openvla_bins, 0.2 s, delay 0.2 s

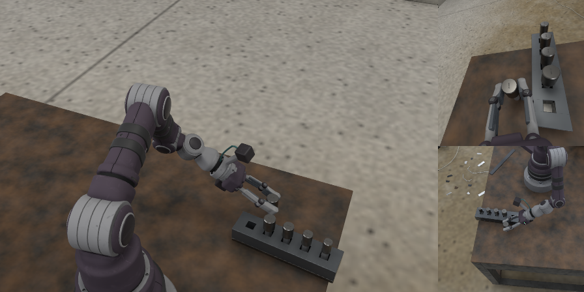R 99 106 833, 80 55 23, -22 63 -74, 23. Camera 1275, 0 -76 -65

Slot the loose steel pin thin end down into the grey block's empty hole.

126 118 117 128 126 127 0
